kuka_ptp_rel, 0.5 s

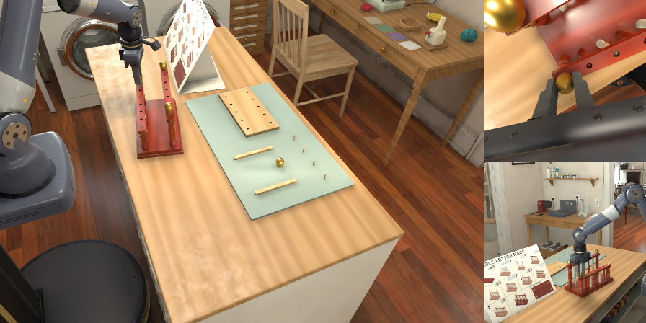R joints -38 42 79 0 59 59, 448 306 135, 0 -1 -100, -36 -93 1, 25. Torso joints 575. Base. Camera 288 -871 891, 31 63 -71, 91 -40 4

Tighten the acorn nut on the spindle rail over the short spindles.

PTP_REL {A1 -0.03, A2 0.03, A3 -0.02, A4 -0.06, A5 0.00, A6 59.57}
GRIP(0.0)
